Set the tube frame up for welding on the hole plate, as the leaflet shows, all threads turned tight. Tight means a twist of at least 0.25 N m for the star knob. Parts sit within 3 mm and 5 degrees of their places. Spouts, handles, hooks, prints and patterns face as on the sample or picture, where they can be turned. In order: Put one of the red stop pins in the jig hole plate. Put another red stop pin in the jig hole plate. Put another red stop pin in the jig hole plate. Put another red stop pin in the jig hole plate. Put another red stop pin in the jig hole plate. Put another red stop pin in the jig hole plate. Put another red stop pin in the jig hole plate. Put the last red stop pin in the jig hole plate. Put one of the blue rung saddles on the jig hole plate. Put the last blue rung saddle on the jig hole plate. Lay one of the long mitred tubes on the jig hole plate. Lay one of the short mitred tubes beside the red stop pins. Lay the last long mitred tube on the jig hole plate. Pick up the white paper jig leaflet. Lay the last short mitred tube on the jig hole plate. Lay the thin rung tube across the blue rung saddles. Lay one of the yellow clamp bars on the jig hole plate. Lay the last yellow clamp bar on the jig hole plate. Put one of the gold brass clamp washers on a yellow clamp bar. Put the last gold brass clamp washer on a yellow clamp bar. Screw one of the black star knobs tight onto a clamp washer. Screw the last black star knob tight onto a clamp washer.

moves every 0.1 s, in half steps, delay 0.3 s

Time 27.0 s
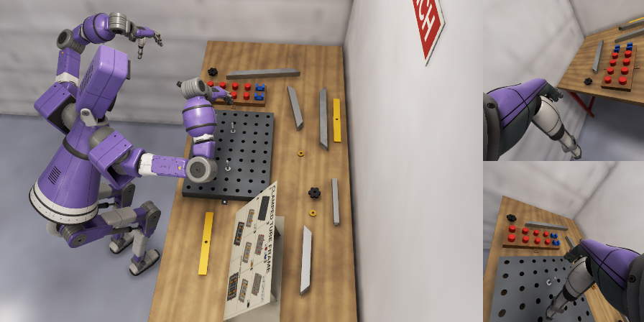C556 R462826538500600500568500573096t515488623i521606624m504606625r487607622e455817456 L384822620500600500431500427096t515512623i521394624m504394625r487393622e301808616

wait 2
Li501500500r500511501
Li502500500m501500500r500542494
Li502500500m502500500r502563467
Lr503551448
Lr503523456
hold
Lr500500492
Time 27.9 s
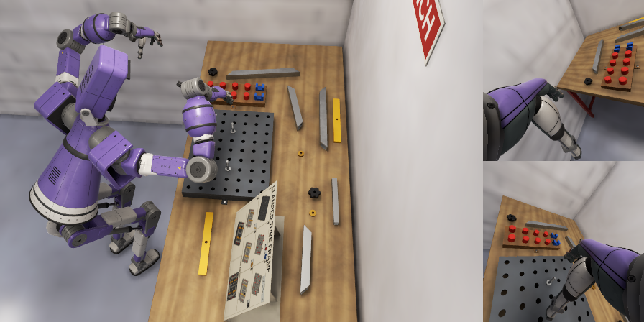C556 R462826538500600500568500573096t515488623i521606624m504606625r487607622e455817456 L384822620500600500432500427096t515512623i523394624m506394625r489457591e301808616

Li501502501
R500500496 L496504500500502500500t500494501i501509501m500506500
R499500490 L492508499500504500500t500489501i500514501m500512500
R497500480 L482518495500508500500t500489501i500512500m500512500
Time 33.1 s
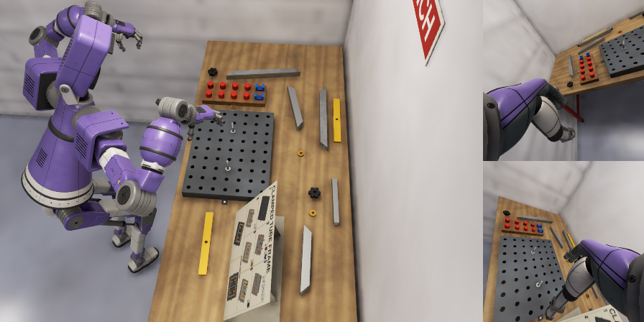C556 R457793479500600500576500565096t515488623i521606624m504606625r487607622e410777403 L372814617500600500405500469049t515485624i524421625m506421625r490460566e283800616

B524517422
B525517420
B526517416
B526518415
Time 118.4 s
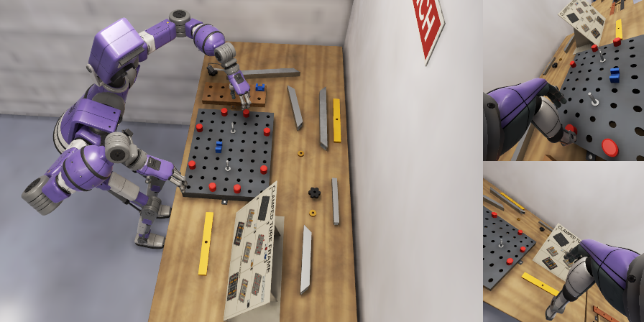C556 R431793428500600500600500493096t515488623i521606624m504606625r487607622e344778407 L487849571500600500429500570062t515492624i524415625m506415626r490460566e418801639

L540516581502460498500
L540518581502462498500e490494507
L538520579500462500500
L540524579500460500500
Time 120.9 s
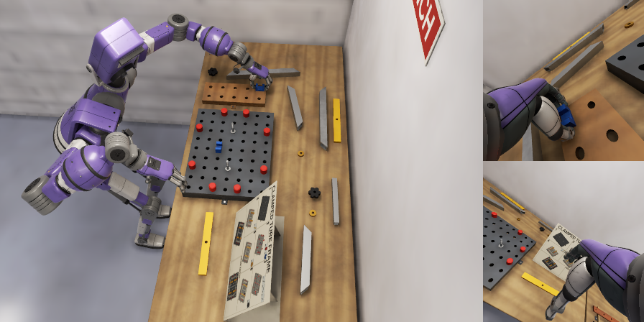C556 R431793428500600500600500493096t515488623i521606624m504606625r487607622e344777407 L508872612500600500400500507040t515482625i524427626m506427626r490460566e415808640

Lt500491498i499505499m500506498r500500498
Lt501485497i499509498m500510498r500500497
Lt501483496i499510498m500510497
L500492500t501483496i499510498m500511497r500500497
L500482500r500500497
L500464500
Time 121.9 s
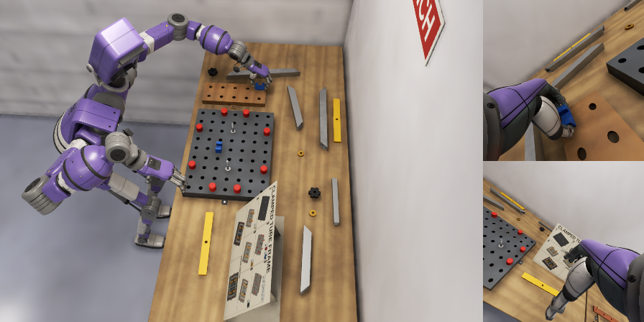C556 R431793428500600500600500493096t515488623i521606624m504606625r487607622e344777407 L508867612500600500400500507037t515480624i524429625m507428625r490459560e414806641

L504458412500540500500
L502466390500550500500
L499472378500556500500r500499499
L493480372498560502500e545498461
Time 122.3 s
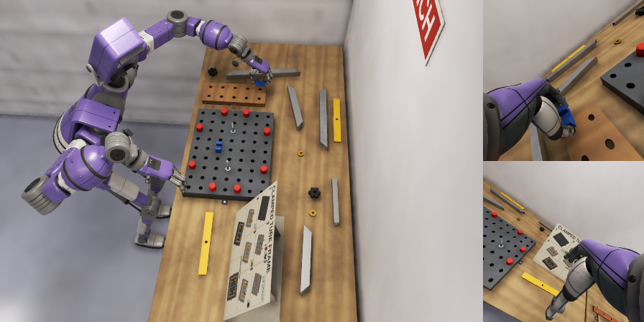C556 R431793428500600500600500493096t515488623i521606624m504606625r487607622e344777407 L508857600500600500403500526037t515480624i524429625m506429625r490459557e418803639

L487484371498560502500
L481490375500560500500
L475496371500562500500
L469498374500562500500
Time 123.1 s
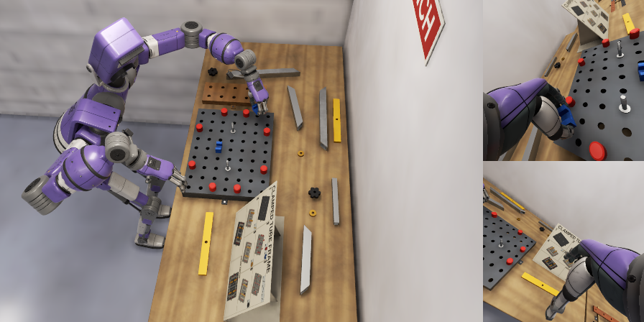C556 R431793428500600500600500493096t515488623i521606624m504606625r487607622e344777407 L501852549500600500455500589037t515480624i524429625m506429625r490458556e436806619

L457526403500550500500e525520430
L462536425500538500500e518522443
L470538444498528500500e511522455
L484532471498516500500
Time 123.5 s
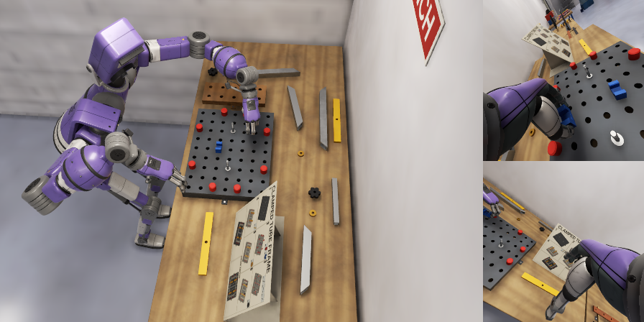C556 R431793428500600500600500493096t515488623i521606624m504606625r487607622e344777407 L492855526500600500494500600037t515480624i524429625m506429625r490458556e444808604

L493524488
L498514498
hold
hold
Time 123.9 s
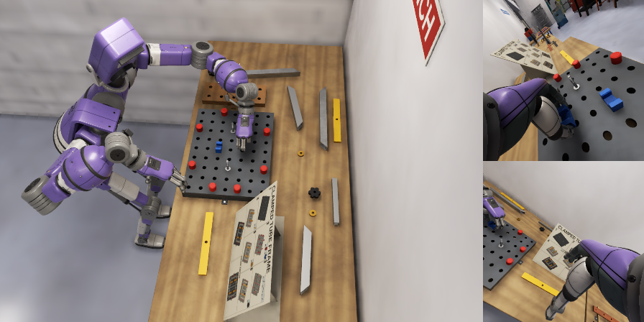C556 R431793428500600500600500493096t515488623i521606624m504606625r487607622e343777407 L488862518500600499507501600037t515480624i524429625m506429625r490458556e445812598

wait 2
L500502502
L500504502
L500508502
L500510500
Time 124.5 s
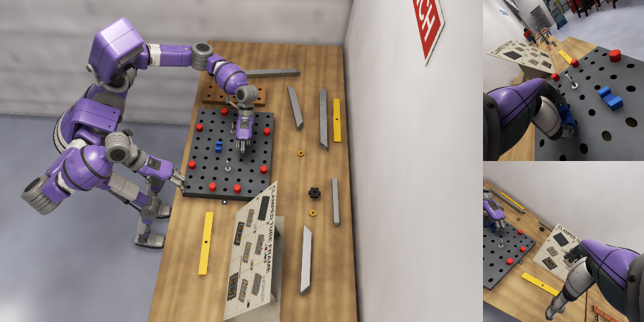C556 R431793428500600500600500493096t515488623i521606624m504606625r487607622e343777407 L488863518500600499507501600037t515480624i524429625m506429625r490458556e445813598

L500512500
L500512500
L500510500
L500510500
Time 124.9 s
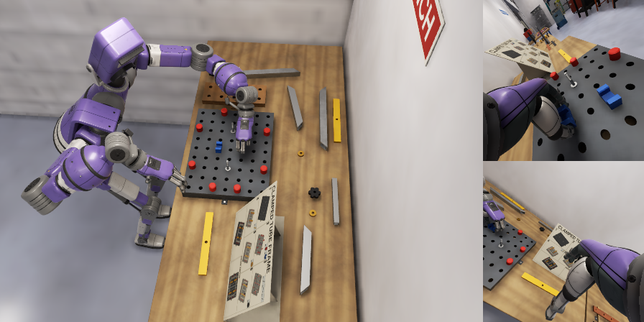C556 R431793428500600500600500493096t515488623i521606624m504606625r487607622e343777407 L488865519500600499507501600037t515480624i524429625m506429625r490458556e444814598

L500512500
L500512500
L500512500
L500510500
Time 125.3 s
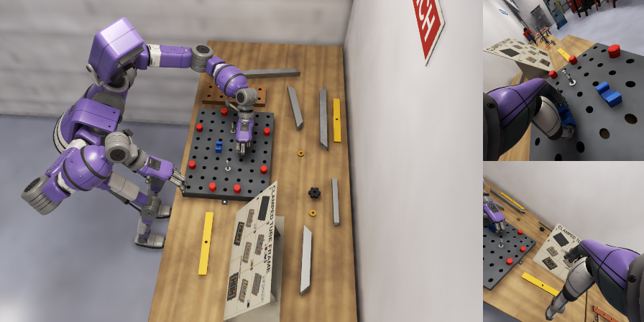C556 R431793428500600500600500493096t515488623i521606624m504606625r487607622e343777407 L488867518500600499507501600037t516480624i524429625m506428625r490458556e444815597

L500508500
hold
Lt500482496m500508498r499499500
hold
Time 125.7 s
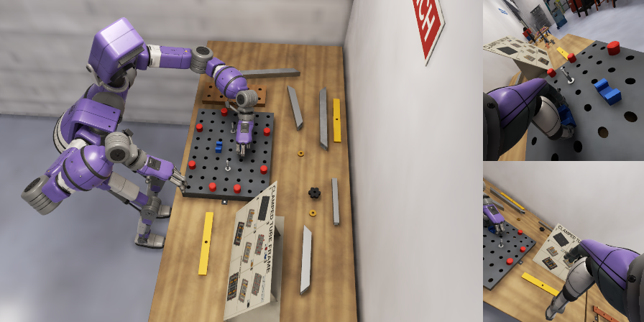C556 R431792428500600500600500493096t515488623i521606624m504606625r487607622e343777407 L488869518500600499507501600037t516480624i524429625m506429625r490458556e444816597

Lt500484497i499508498
Lt500493499i500504499m500504499
L500498502t500501500i500499500m499500500r501501500
L500494502t500501500m500499500
L500490500t500501500i500498500m500498500
L500480500t500502500i500498500m500498500
L500468500t500504500i500496500m500497500
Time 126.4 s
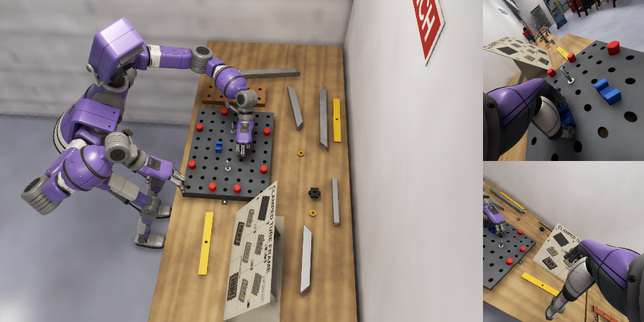C556 R431793428500600500600500493096t515488623i521606624m504606625r487607622e343777407 L488869519500600499507501600040t515482624i524427625m506427626r490458556e444816597

L500460500t500505500i500494500m500494500r500501504
L500458500t500503500r500501505
L500464500r500501505
L500476500r500501506
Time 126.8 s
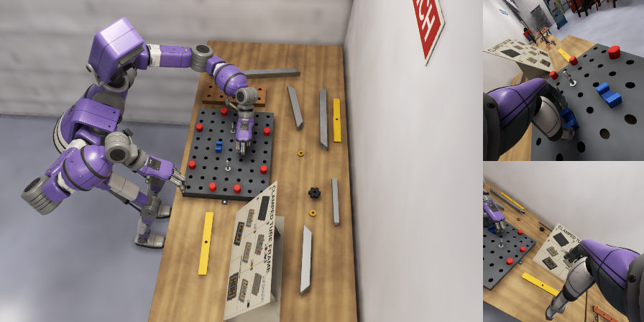C556 R431793428500600500600500493096t515488623i521606624m504606625r487607622e343777407 L488862519500600499507501600049t515486624i524422625m506422626r490458558e444814598

L500486500r500501505
hold
hold
hold
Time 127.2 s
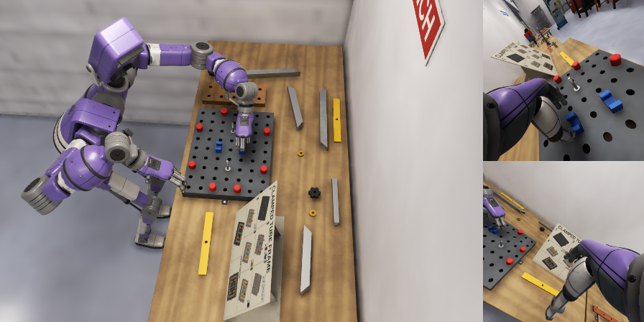C556 R431793428500600500600500493096t515488623i521606624m504606625r487607622e343777407 L488858519500600499507501600052t515487624i524420625m506420626r490460564e445811598

B502500500
B510500500
B523499500
B539499499
B551499499
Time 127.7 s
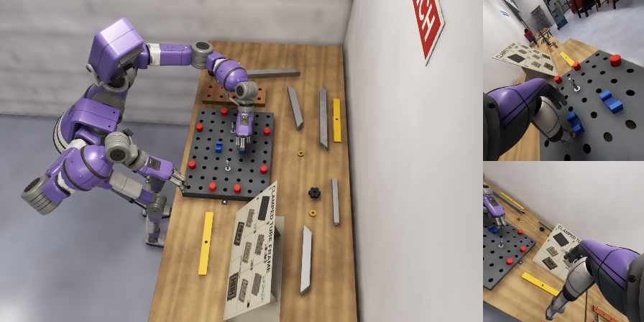C556 R431792428500600500600500493096t515488623i521606624m504606625r487607622e345777406 L489857519500600499507501600052t515487624i524420625m506420626r490460566e446811598

B560499499
B563499499
B564499499
B558499499
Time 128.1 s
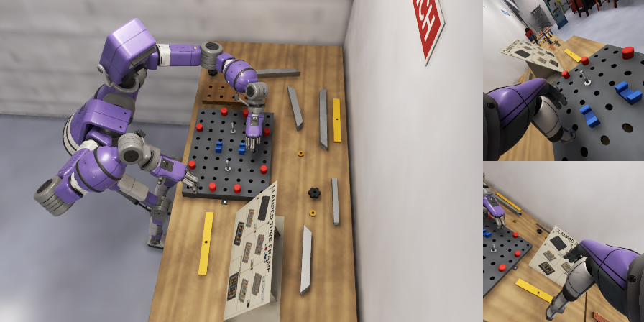C556 R451793426500600500600500493096t515488623i521606624m504606625r487607622e363777405 L508858517500600499507501600052t515487624i524420625m506420626r490460566e465811596

B548499500
B537499499
B521500499
hold
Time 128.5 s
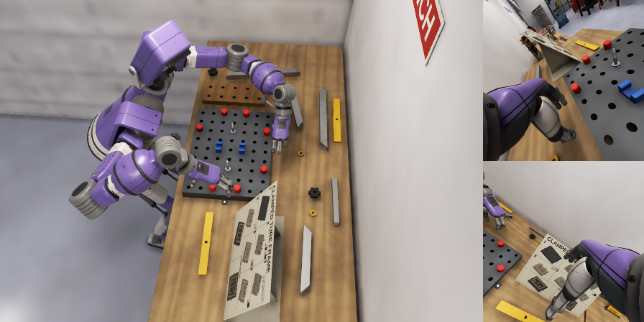C556 R473793424499600500600501493096t515488623i521606624m504606625r487607622e387777403 L530858514500600499507501600052t515487624i524420625m506420626r490460566e489811594

hold
hold
hold
hold
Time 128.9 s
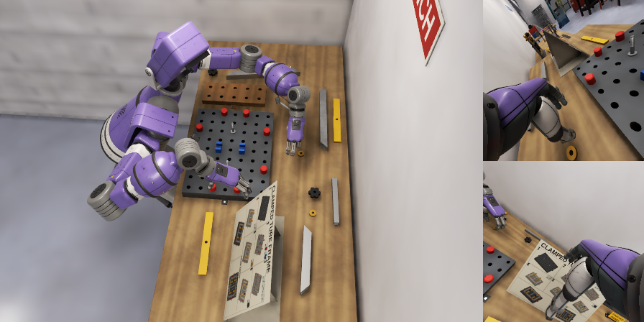C556 R480793423500600500600500493096t515488623i521606624m504606625r487607622e392777402 L537857513500600499508501600052t515487624i524420625m506420626r490460566e495811593

hold
hold
L502500506500496500500t500499500
L509502511500492500500
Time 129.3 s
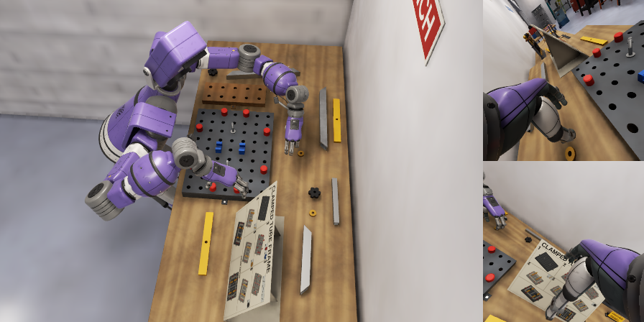C556 R480793423500600500600500493096t515488623i521606624m504606625r487607622e392777402 L537858513500600499508501600052t515487624i524420625m506420626r490460566e495811593

L518502523500482500500
L524502532500474500500
L533504546500464500500
L542506557500456500500
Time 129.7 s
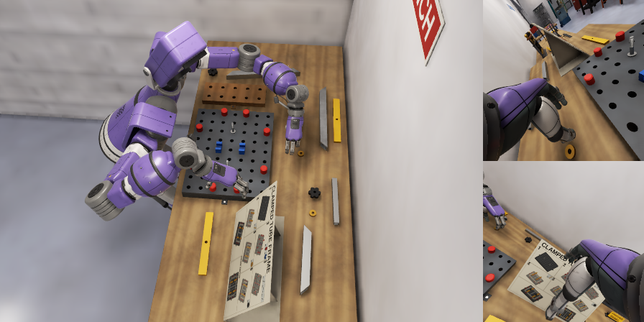C556 R479793423500600500600500493096t515488623i521606624m504606625r487607622e392777402 L538858515500600499504501600051t515486624i524420625m506420626r490460566e494811595

L549508569500448500500
L556508578500440500500
L558510582500436500500e483488541
L560508584500436500500e484486535
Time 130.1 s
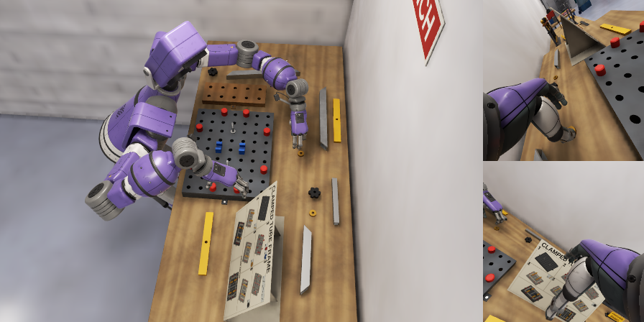C556 R479793423500600500600500493096t515488623i521606624m504606625r487607622e392777402 L547859527500600499471501596051t515486624i524420625m506420626r490460566e491811603

L562508582502436500500e486488527
L562508582502436500500e491492519
L562508582500434498500
L560510582500436498500
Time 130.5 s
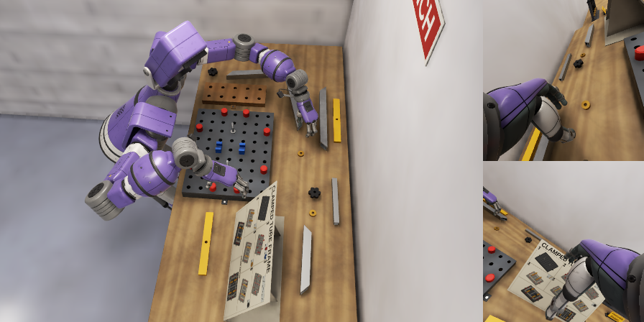C556 R479792423500600500600500493096t515488623i521606624m504606625r487607622e392777402 L558860542500600499437500578051t515486624i524420625m506420626r490460566e488809610

L558514580500438500500
L553520574502442500500
L544528559502452500500
L535532546500462500500
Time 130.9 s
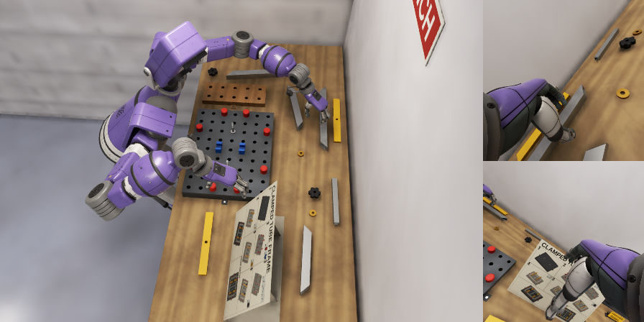C556 R479792423500600500600500493096t515488623i521606624m504606625r487607622e392777402 L572863561500600499407500537051t515486624i524420625m506420626r490460566e487809612

L522530528500476500500
L511522513502488500500
L502514504
hold
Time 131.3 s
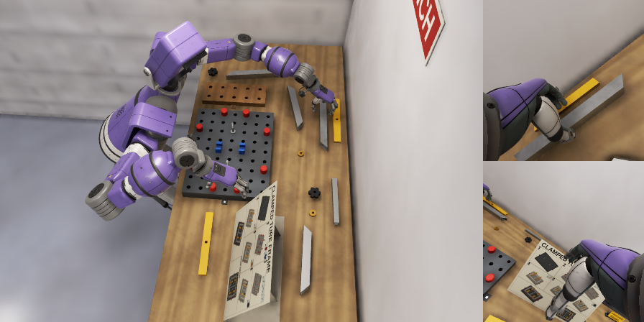C556 R479793423500600500600500493096t515488623i521606624m504606625r487607622e392777402 L579868571500600499401500510051t515486624i524420625m506420626r490460566e489811608

hold
hold
L500508498t500495500i500505500m500506500
L500520498498500498500
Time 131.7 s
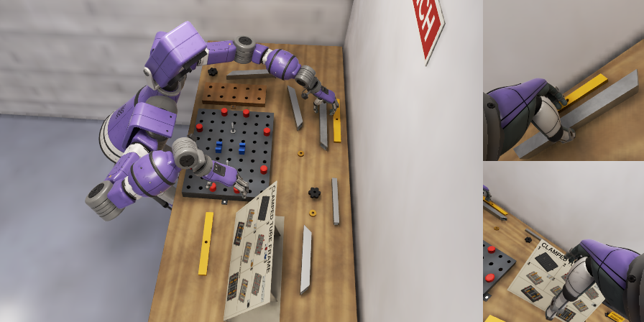C556 R479793423500600500600500493096t515488623i521606624m504606625r487607622e392777402 L580870571500600500400500508051t515486624i524420625m506420626r490460566e489812607

L500532498t500495500i500505500m500506500
L500536498t500496500i500505500m500506500e501510492
L500532498t500496500i500505500m500506500
L500520500i500505500m500506500
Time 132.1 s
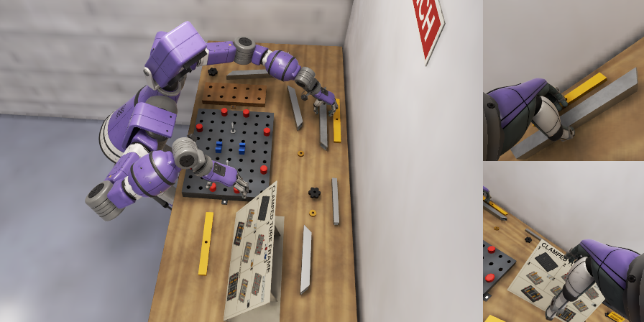C556 R479793423500600500600500493096t515488623i521606624m504606625r487607622e392777402 L580875571500600499400501508040t515481624i524425625m506426626r490460566e489813607

L500512500t499496500i500505500m500506500
Lt499496500i500505500m500501499
Lt500496500i500505500m500500499
Lt500496500i500505500
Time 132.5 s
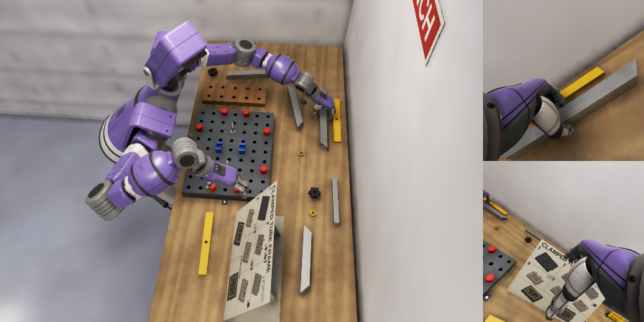C556 R479793423500600500600500493096t515488623i521606624m504606625r487607622e392777402 L580879571501600499400501508030t515477624i524432625m506433626r490460566e489815605

Lt501489497i499505498m500507498r500500499
Lt502478493i498511496m500513496r500500497
Lt503468488i498516494m499516494
L500498500t503469489m499515494r500500497
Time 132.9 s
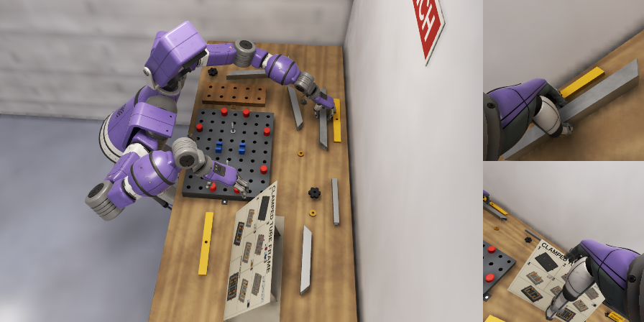C556 R479793423500600500600500493096t515488623i521606624m504606625r487607622e392777402 L580879571501600499400501508027t515475624i524434626m506433625r490460565e489815605

L500492500t503469488i498516495m499515494r500500497
L500484500
L496468496r500500497
L487450491
